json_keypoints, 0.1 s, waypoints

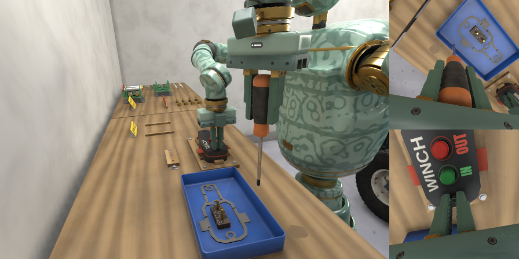R 431 32 70, -1 0 -100, -100 -2 1, 8. L 445 338 263, -1 0 -100, 53 -85 0, 29. Base. Camera 619 662 375, -17 -92 -35, -98 20 -5
{"right": {"points": [431.9, 31.8, 190.2, 444.9, 32.3, 70.1, 416.7, 31.8, 70.3]}, "left": {"points": [446.0, 337.9, 383.3, 458.0, 316.8, 263.2, 432.2, 358.3, 263.3]}, "base": [0.0, 0.0, 0.000]}

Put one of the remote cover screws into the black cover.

{"right": {"points": [431.2, 30.8, 189.7, 443.0, 31.9, 69.6, 417.7, 31.5, 69.8]}, "left": {"points": [445.9, 337.8, 384.3, 450.2, 329.1, 264.3, 439.7, 346.0, 264.4]}, "base": [0.0, 0.1, 0.000]}
